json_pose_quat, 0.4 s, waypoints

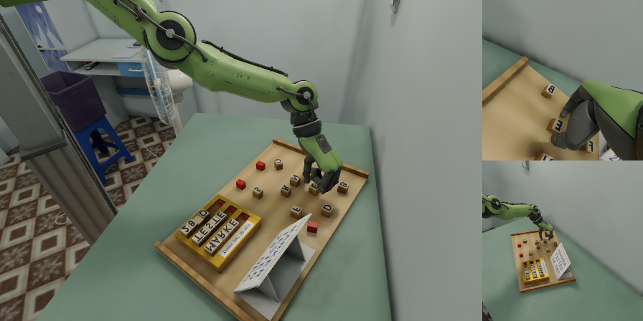R 428 -592 862, -20 8 -98, 22 -97 -13, 18, tips 16 23 124, 15 70 125, 7 44 74, -10 40 66. Base. Camera 46 -919 1361, 37 67 -64, 84 -54 -8
{"arm": {"position": [0.428, -0.592, 0.862], "rotation": [0.053, -0.987, -0.117, 0.095], "gripper": 0.018, "thumb": [0.016, 0.023, 0.124], "index": [0.015, 0.070, 0.125], "middle": [0.007, 0.044, 0.074], "ring": [-0.010, 0.040, 0.066]}, "base": [0.000, 0.000, 0.000]}

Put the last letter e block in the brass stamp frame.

{"arm": {"position": [0.428, -0.592, 0.853], "rotation": [0.056, -0.988, -0.118, 0.086], "gripper": 0.010, "thumb": [0.016, 0.030, 0.124], "index": [0.015, 0.063, 0.125]}}
